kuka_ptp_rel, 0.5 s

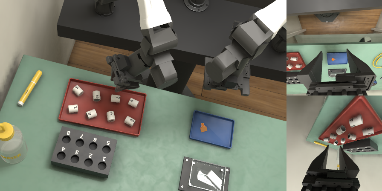R joints 33 14 110 64 133 96, 352 -210 82, 29 -62 -73, 87 48 -6, 34. L joints 42 13 98 68 93 43, 273 83 118, 5 3 -100, -3 100 3, 75. Camera 893 -194 1120, -45 6 -89, -15 98 14

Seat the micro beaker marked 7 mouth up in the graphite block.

R: PTP_REL {A1 4.60, A2 11.62, A3 -7.37, A4 8.24, A5 4.02, A6 21.53}
